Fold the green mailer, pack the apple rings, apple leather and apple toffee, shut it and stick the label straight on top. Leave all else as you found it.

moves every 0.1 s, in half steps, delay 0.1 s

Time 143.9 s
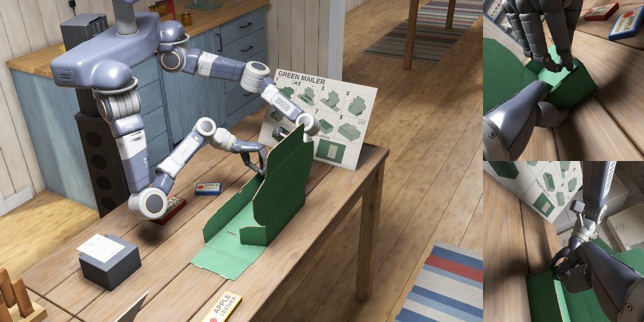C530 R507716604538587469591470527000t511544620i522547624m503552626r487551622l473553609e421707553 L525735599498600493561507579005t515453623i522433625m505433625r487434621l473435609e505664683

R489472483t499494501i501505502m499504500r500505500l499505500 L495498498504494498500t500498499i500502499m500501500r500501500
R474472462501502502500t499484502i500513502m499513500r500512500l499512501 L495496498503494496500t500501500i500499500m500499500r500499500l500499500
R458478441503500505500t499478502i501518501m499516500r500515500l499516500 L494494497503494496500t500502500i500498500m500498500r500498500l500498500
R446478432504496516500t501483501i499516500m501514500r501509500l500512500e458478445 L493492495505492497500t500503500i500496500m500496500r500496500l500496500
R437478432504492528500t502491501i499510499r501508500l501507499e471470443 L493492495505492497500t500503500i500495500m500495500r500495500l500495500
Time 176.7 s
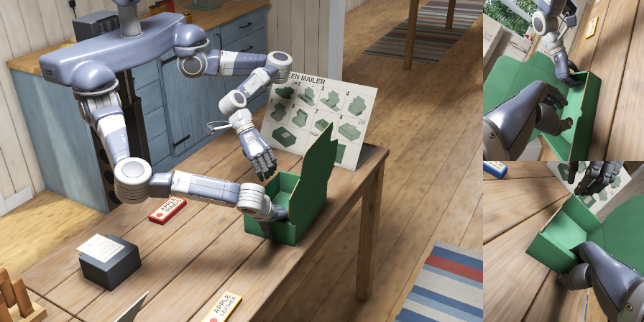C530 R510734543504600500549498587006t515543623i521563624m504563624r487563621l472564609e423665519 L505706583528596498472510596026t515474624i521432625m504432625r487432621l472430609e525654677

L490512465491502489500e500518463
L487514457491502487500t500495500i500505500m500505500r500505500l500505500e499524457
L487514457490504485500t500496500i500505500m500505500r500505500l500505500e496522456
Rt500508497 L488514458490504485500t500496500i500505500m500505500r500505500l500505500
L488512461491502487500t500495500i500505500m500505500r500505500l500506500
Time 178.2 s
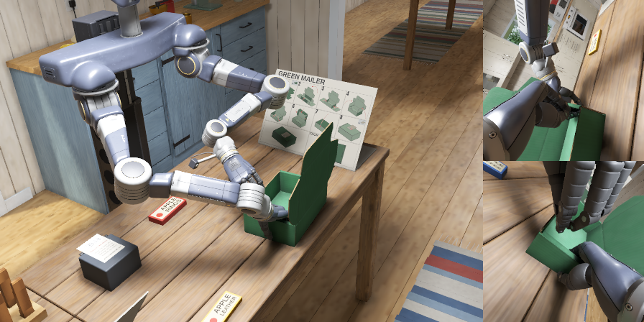C530 R510734543504600500549498587006t515543623i521563624m504563624r487563621l472564609e423665519 L496713557545587482480529594000t514456623i521448626m504450625r487449622l473447609e519666650

Li500503499
hold
L498500501
hold
L498502501
L497506499
L497510499
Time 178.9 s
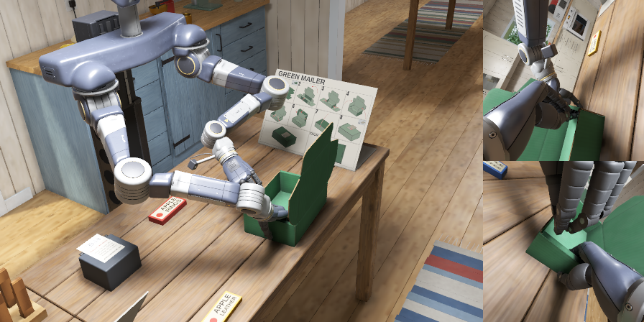C530 R510734543504600500549498587006t515543623i521563624m504563624r487563621l472564609e423665519 L496713556545587482480529594000t515458623i521449626m504450625r487449622l473447609e519667650

L498512501
L498510501
L498510501
L499512503
hold
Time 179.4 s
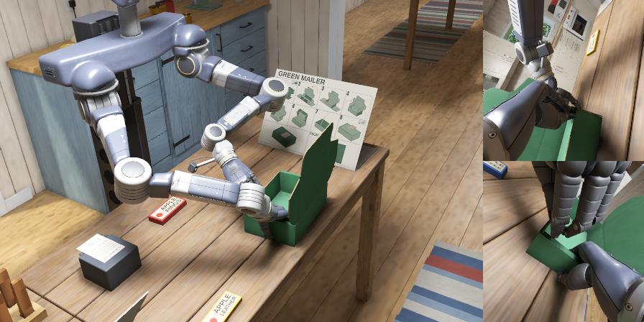C530 R510734543504600500549498587006t515543623i521563624m504564624r487563621l472564609e423665519 L496715556546587482480530593000t515459623i521449625m504450625r487449622l473447609e519668650

Ri499493498
hold
hold
R498500501 L499518503
R498502501 L499528503t500497499e497506499
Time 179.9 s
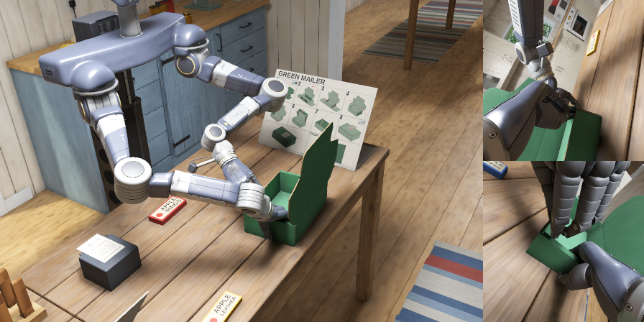C530 R510734543504600500549498587006t515543623i521563625m504564624r487563621l472564609e423666519 L496715556546587481480530593000t515459623i521449625m504450625r487449622l473447609e519669650

R498504501 L500536504e497508499
R500504500 L500544504i501501500e496512500
R500504500t502508497 L500544504
hold
hold
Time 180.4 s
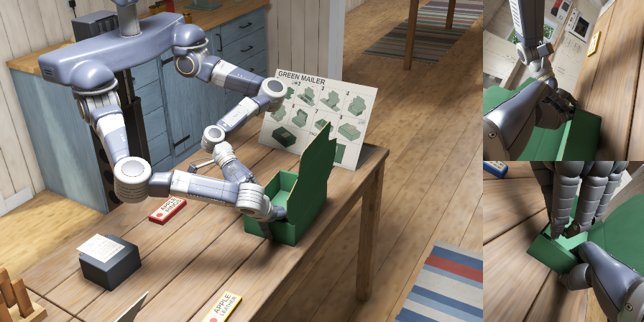C530 R509734543504600499549498587006t515542623i521562624m504563624r487563621l472564609e424666519 L496716556546586479481533592000t514459623i521449626m504450625r487449622l473447609e518669650

Rt503518493i500488496m501495498r501496499l500499500
R500504500t505528486i500483493m501492497r501495498 L503544505
Rt505528485i499483493r500494498l500499500
Rt505528485i499482493m500492497l500499500
R500504500l500499500
Rl500499500 L503546505
R500506500l500499500
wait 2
L503528505
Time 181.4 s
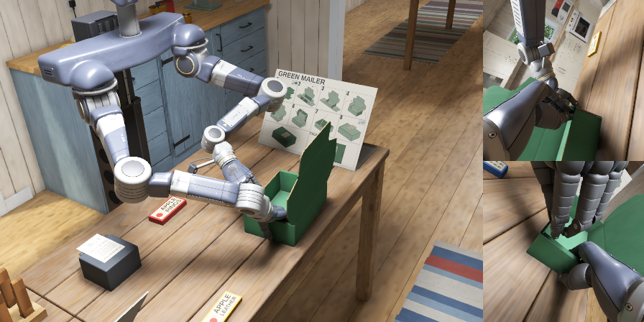C530 R510734543505600500549498587004t515543623i521561624m505562623r487562621l472563609e424666520 L496716556546586479481533592000t514459623i521449626m504450625r487449622l473447609e519669651

L503510505
L503492501
L501476502
L499476503e506480494
Le503488496
